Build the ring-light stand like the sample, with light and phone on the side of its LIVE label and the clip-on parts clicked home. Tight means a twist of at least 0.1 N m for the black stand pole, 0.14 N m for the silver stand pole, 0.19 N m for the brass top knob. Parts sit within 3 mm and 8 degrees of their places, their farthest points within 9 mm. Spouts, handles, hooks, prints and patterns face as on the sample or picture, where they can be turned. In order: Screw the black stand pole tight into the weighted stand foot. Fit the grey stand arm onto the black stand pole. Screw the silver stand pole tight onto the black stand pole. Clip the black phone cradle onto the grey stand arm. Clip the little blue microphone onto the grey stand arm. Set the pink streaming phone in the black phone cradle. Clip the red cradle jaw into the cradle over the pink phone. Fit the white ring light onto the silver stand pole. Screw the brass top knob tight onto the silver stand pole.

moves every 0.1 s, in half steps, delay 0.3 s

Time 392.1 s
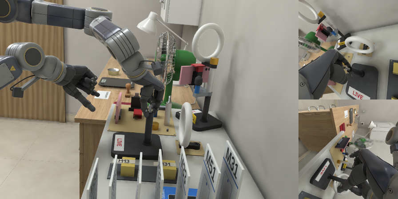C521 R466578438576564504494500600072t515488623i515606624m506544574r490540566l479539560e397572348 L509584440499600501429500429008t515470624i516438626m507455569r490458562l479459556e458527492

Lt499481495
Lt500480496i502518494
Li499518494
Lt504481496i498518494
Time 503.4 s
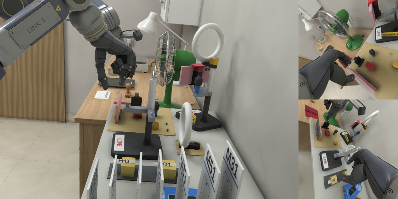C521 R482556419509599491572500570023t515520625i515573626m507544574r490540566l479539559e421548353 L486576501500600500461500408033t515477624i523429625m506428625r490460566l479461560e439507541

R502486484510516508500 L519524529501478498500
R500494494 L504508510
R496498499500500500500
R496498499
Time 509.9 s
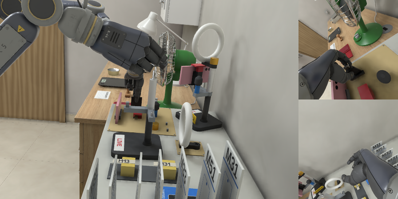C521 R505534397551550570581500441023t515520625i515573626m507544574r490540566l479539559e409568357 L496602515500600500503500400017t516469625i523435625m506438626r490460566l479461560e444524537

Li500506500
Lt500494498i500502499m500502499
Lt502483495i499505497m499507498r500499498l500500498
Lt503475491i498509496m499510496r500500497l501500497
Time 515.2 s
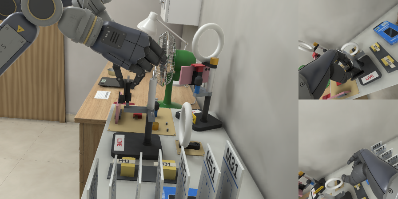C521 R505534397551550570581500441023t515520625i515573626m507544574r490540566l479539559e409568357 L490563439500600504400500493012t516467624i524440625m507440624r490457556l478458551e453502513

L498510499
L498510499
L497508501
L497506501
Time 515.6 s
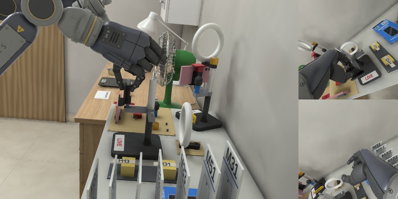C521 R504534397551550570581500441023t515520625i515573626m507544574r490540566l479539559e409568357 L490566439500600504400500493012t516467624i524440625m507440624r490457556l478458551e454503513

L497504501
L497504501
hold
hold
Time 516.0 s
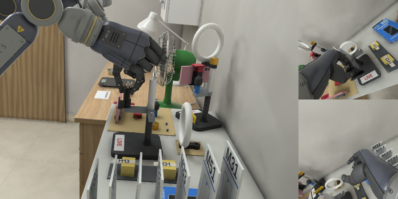C521 R505534397551550570581500441023t515520625i515573626m507544574r490540566l479539559e409568357 L490567439500600504400500493012t516467624i524440625m507440624r490457556l478458551e454504513

hold
L497504501
L497508501
L497512501
L497516501
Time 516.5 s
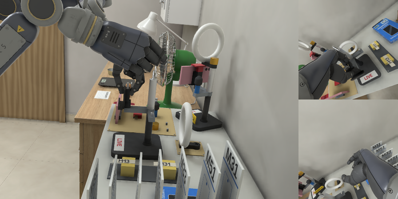C521 R504534397551550570581500441023t515520625i515573626m507544574r490540566l479539559e409568357 L490568439500600504400500494012t516468624i524440625m507440624r490457556l478458551e454505513

L497518501
hold
L499518502t502475490i498511496m499510496
hold
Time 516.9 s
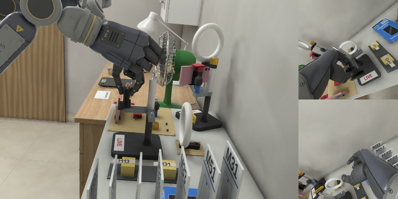C521 R504533397551550570581500441023t515520625i515573626m507544574r490540566l479539559e409568357 L490568439501600504400501494012t516468624i524440625m507440624r490457556l478458551e454505513

hold
L499518504t503471488i497513495m499512495
L497524503t504468486i497514494m499513494
L499528504i497515495
L499530504
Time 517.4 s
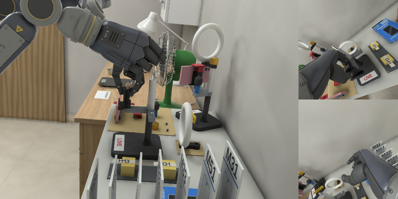C521 R504534397551550570581500441023t515520625i515573626m507544574r490540566l479539559e409568357 L490568439500600503400501494012t515468624i524441624m507441624r490457556l478458551e454506513

L498532506
L498534506
hold
L498534506
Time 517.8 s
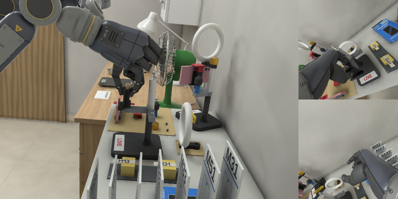C521 R504533397551550570581500441023t515520625i515573626m507544574r490540566l479539559e409568357 L490569439501600503400501494011t515467624i523441625m507441623r490457556l478458551e454506513

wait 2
L498524506
L498512506
L499502504
L499494504
L497492503
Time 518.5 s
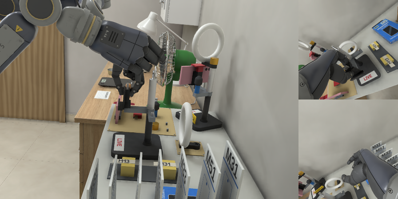C521 R504534397551550570581500441023t515520625i515573626m507544574r490540566l479539559e409568357 L490568439500600503400501494012t515467624i523441625m507441623r490457556l478458551e454506513

hold
L497494503
Li498516493m498515493
L497498501
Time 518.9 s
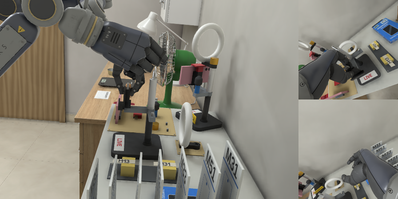C521 R505534397551550570581500441023t515520625i515573626m507544574r490540566l479539559e409568357 L490568439499600504400500494012t515467624i523440625m507440624r490457556l478458551e454506513

hold
hold
hold
L497498501
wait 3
Lt503470487i498515494
Lt501485495i499507498m500507497
Lt500501500i499500500m500500501
Lt500501500i500498500m500498500
Lt500502500i500497500m500497500
Lt500503500i500497500m500496500
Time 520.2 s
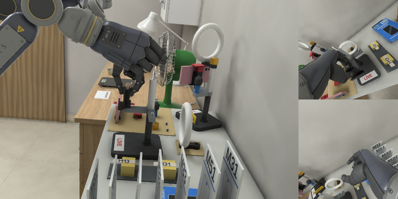C521 R505534397551550570581500441023t515520625i515573626m507544574r490540566l479539559e409568357 L490568439500600504400500494013t515468624i523440625m506440625r490457556l478458551e454506513

Lt500505500i500495500m500495500r500502502l500501502
Lr500503504l501503503
Lr500502507l501502505
Ll500500504
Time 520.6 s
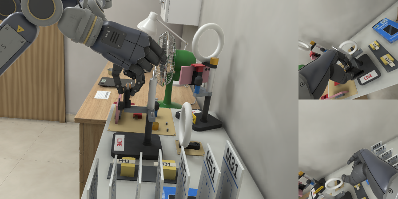C521 R504534397551550570581500441023t515520625i515573626m507544574r490540566l479539559e409568357 L490568439500600504400500493020t515471624i523436625m506436625r490457556l478459551e454506513

Lr500500504l500500503
L497490501
L497474501r500500502l500500502
L499462504r500500502
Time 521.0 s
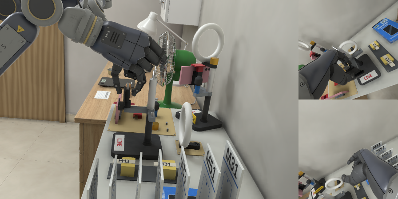C521 R505534397551550570581500441023t515520625i515573626m507544574r490540566l479539559e409568357 L490568439500600504400500493027t515474624i523433625m506433625r490460563l478461557e454506513

L497458503t500501500i500498500m500498500l501500502
L497464514t500507500i500492500m500492500
L494476536499502502500e483484536
L496496565e475494563
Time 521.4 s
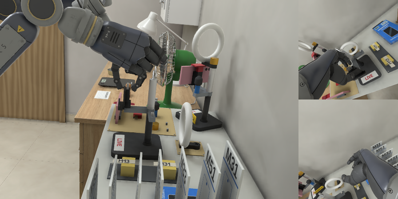C521 R505534397551550570581500441023t515520625i515573626m507544574r490540566l479539559e409568357 L490562439500600504400500493027t515474624i523432625m506432625r490460565l478461559e453503514

L499518588498502499500e465510583
L507534597e458522589
L513540598498502499500e454526583
L521544592e453526574
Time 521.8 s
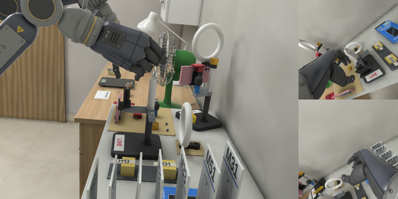C521 R504534397551550570581500441023t515520625i515573626m507544574r490540566l479539559e409568357 L490559449499600503400499495041t515481624i523425625m506425625r490460566l479461560e448502527

L527546588498502499500e457534560
L534548587e457532554
L540548583500502500500
L544548578500502500500
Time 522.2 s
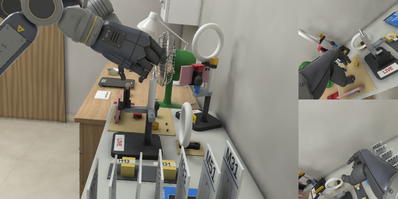C521 R504534397551550570581500441023t515520625i515573626m507544574r490540566l479539559e409568357 L494568471500600502400500496042t515481624i523425625m506425625r490460566l479461560e438508544

L548550573498502499500
L553552568498502499500e489532511
L555554561498502499500e499528504
L546546546499502497500
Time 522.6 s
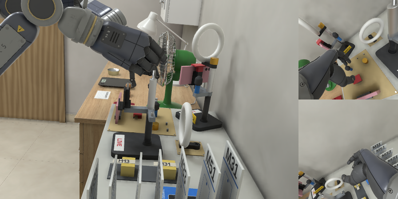C521 R505534397551550570581500441023t515520625i515573626m507544574r490540566l479539559e409568357 L504579489499600501400499498042t515481624i523425625m506425625r490460566l479461560e430516551

L528536526
L512522509
L502506501
hold
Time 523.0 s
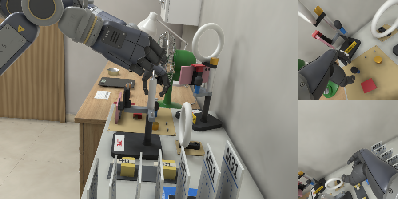C521 R505534397551550570581500441023t515520625i515573626m507544574r490540566l479539559e409568357 L515591501500600500400500499042t515481624i523425625m506425625r490460566l479461560e430522551

L498496499500500500500
L498498499
hold
L497508497
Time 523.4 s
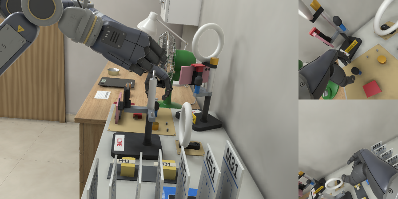C521 R504534397551550570581500441023t515520625i515573626m507544574r490540566l479539559e409568357 L516593501500600500400500499042t515481624i523425625m506425625r490460566l479461560e430523551

L500520496
L500530496
L499532497
L498526499
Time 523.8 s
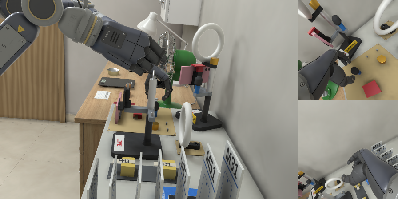C521 R505534397551550570581500441023t515520625i515573626m507544574r490540566l479539559e409568357 L516595501500600500400500499042t515481624i523425625m506425625r490460566l479461560e431524551

L498518499
hold
L496502499
Lt500499500i500501500
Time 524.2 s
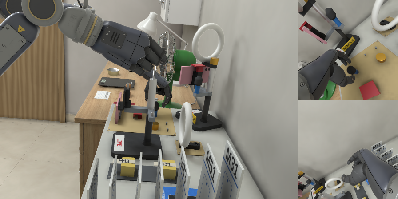C521 R505534397551550570581500441023t515520625i515573626m507544574r490540566l479539559e409568357 L516601501500600500400500500042t515481624i523425625m506425625r490460566l479461560e431528550

L498498499t500495500i500505500m500504500
Le506494496
Lt500496500i500505500m500504500
Lt500496500i500505500m500504500
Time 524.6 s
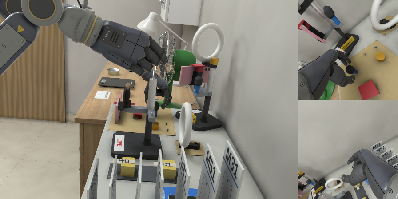C521 R505534397551550570581500441023t515520625i515573626m507544574r490540566l479539559e409568357 L516602501500600500400500499039t515480624i523426625m506425625r490460566l479461560e431529550

Li500505500m500504500
Lt500497500i500505500m500504500
Lt500496500i500505500m500504500
Lt500496500i500505500m500504500
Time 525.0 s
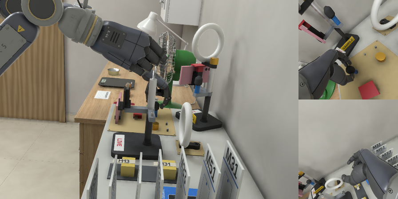C521 R505534397551550570581500441023t515520625i515573626m507544574r490540566l479539559e409568357 L516602501500600500400500499027t515475624i523433625m506431625r490460566l479461560e432528550

Lt500501500i500501500m500504500
Lm500504501
Lt500498499i500502499m500499500
Lt501488497i499506498m500502498r500500499l500500499
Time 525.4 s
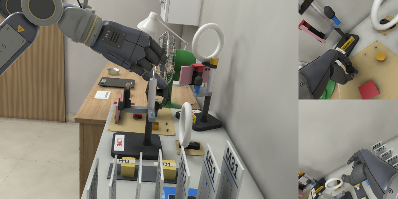C521 R505534397551550570581500441023t515520625i515573626m507544574r490540566l479539559e409568357 L516602501500600500400500499022t515474625i524436626m506436625r490460566l479461560e432528550

Lt501481495i499509497m500505497r500500497l500500497
Lm500507498
Lt502484496i499509498m500507498r500500497l501500497
Li498510497m500507497r500500497l501499497
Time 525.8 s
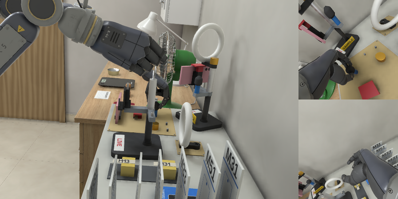C521 R505534397551550570581500441023t515520625i515573626m507544574r490540566l479539559e409568357 L516602501500600500400500499020t515472624i524437625m506436625r490460565l479461559e432528550

Lt502484496
Lt502483495m500507497r500500497l500500498
Lm500507497l500500498
Lt503482495r500499497l500500498
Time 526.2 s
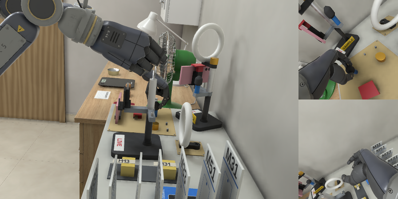C521 R505534397551550570581500441023t515520625i515573626m507544574r490540566l479539559e409568357 L516602501500600500400500499019t515472624i524438625m506437625r490460561l479460555e432528550

Li499510497l500499498
L497498497t503481494m500508497
Li498511497r499499498l500499499
Lt502480494l500499499
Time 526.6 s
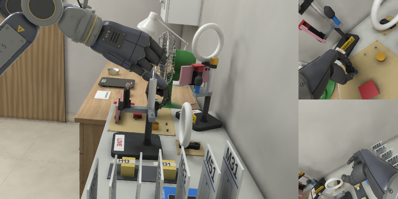C521 R505534397551550570581500441023t515520625i515573626m507544574r490540566l479539559e409568357 L516602501500600500400500499019t515472624i524438625m506437625r490459558l479460552e432528550

Lr500499499
hold
L498494499t503479493i498512495m499509496r500499500
L498484499
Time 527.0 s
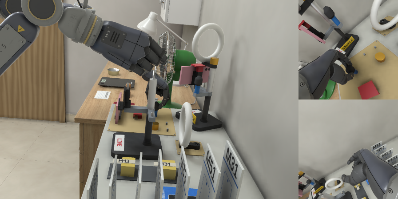C521 R505534397551550570581500441023t515520625i515573626m507544574r490540566l479539559e409568357 L516602501500600500400500499019t515471624i524438626m507437625r490458556l478458551e432528550

L499472497500502500500t503478493m499510496
L501454492500506500500m500509496
L505436483501510498500e508464497
L511424466500514500500e518458488
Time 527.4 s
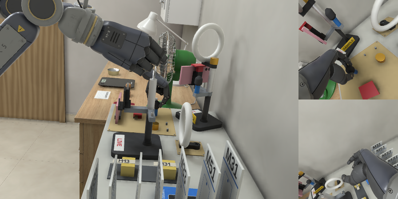C521 R505534397551550570581500441023t515520625i515573626m507544574r490540566l479539559e409568357 L516599500500600500400500500019t515471624i524438625m506437625r490458556l478458551e432527550

Re501500503 L517420446500518500500e526462478
L517422436500520500500e531466469
L517426431500520500500e530472469
L512428427498520499500e532472463
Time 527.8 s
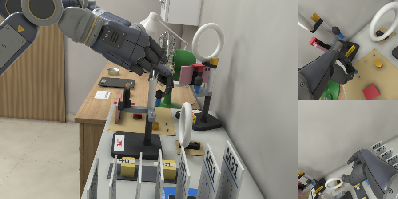C521 R505533397551550570581500441023t515520625i515573626m507544574r490540566l479539559e409568357 L519583493500600500401500510019t515471624i524438625m506437624r490457556l478458551e434518548

L508430426500520500500
L505434422500520500500
L500436418500520500500
L496440417499520497500
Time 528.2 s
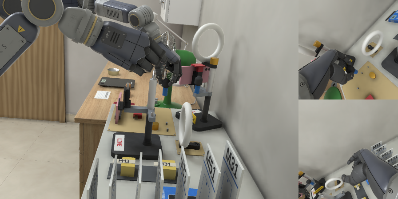C521 R505534397551550570581500441023t515520625i515573626m507544574r490540566l479539559e409568357 L522567477500600500403500526019t515471624i524438625m506437624r490457556l478458551e441511540

L491444415499520497500e528478451
L485448414500522500500e524474449
L481452413500522500500
L473462410500524500500
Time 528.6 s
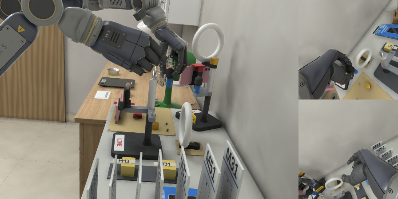C521 R505534397551550570581500441023t515520625i515573626m507544574r490540566l479539559e409568357 L522554459501600500409501541019t515471624i524438625m506437624r490457556l478458551e447507531

L467474409498524499500
L461498414498526499500e517502457
L458524421500526500500
L465554443501520498500
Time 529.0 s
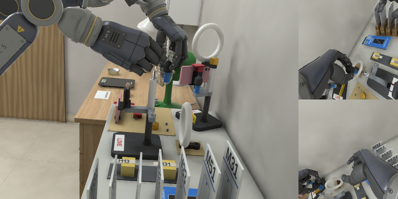C521 R505534397551550570581500441023t515520625i515573626m507544574r490540566l479539559e409568357 L517546439500600499417501556019t515471624i524438625m506437624r490457556l478458551e452505520

L475572466499516497500
L486562486498510499500
L493540497
L496518500500502500500
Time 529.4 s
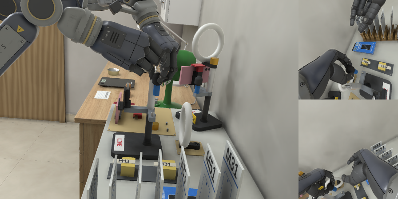C521 R504534397551550570581500441023t515520625i515573626m507544574r490540566l479539559e409568357 L510557426501600499428501569019t515471624i524438625m506437624r490457556l478458551e454510515

hold
hold
hold
hold
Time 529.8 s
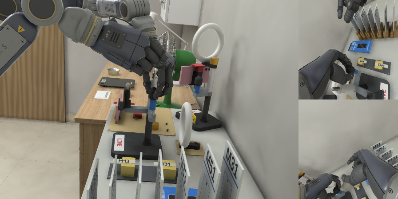C521 R504534397551550570581500441023t515520625i515573626m507544574r490540566l479539559e409568357 L509562425501600499429501571019t515471624i524438625m506437624r490457556l478458551e455514515

L499502502e502496494
L500504500501498503500
L500506500
L499508502
L499508502
L497508501
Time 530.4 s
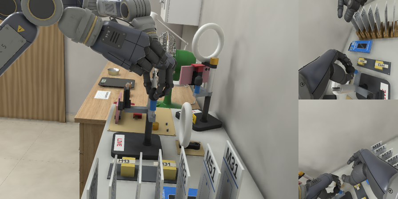C521 R505534397551550570581500441023t515520625i515573626m507544574r490540566l479539559e409568357 L509563425500600500429500570019t515471624i524438625m506437624r490457556l478458551e455513514

L497508501
L497508501
L498508499
L498506499
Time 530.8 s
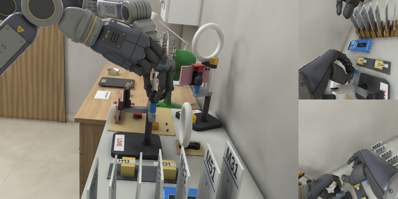C521 R505534397551550570581500441023t515520625i515573626m507544574r490540566l479539559e409568357 L510565425500600500429500570019t515471624i524438625m506437624r490457556l478458551e455514514

L498504499
L497502501500500500500
hold
hold
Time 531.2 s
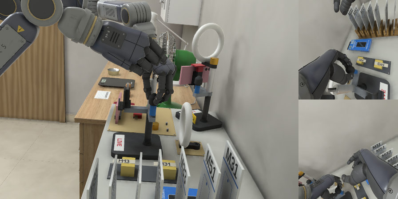C521 R505534397551550570581500441023t515520625i515573626m507544574r490540566l479539559e409568357 L510567425499600500429500570019t515471624i524438625m506437624r490457556l478458551e455515514

hold
L496502499t504476492i498513496m499510496
L496508500
L496512500
L497516501t503475491
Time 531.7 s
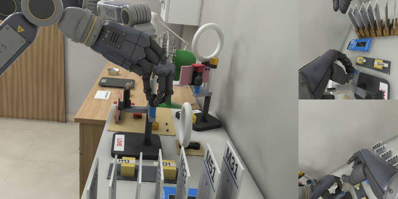C521 R505534397551550570581500441023t515520625i515573626m507544574r490540566l479539559e409568357 L510567425499600500429500570019t515471624i524438625m506437624r490457556l478458551e455516514

L497516501
L498520499
L498520499501500503500
hold
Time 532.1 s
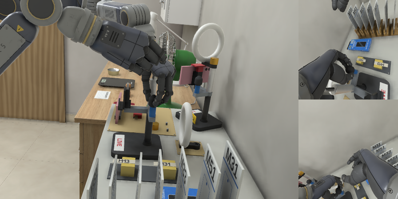C521 R504533397551550570581500441023t515520625i515573626m507544574r490540566l479539559e409568357 L509568425500600499429501570018t515471624i524438625m505437624r490457556l478458551e455516514

hold
L496514500
L496508500
L498504499
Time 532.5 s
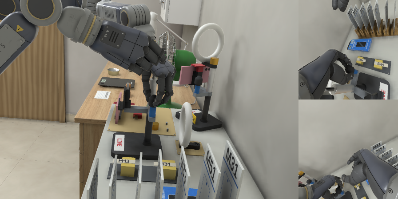C521 R504534397551550570581500441023t515520625i515573626m507544574r490540566l479539559e409568357 L510568425500600499429500570018t515471624i524438625m505438624r490457556l478458551e455517514

L496500500
L496498500
hold
hold
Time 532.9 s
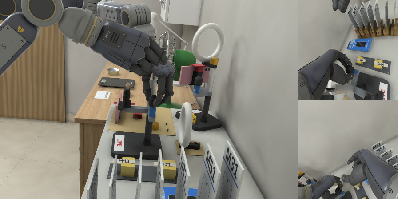C521 R505534397551550570581500441023t515520625i515573626m507544574r490540566l479539559e409568357 L509568425499600500429500570018t515471624i524438625m505437624r490457556l478458551e455516514

Lt501487497i499507498m500505498
Lt500501500i500501500m500501500
Lt500501500i500499500m500499500
Lt500502500i500497500m500497500
Lt500503500i500496500m500496500
Lt500507500i500490500m500491500r500501502l500501501
Li500491500m500492500r500501504l501503503
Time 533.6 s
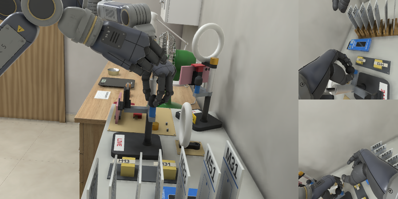C521 R505534397551550570581500441023t515520625i515573626m507544574r490540566l479539559e409568357 L509568425499600500429499570023t515474624i524436626m505436625r490457556l478458551e455516514

Lm501494501l501502505
Lr500501506l500501503
Li500499500r500501505l500500502
L498492499r500501505l500500502
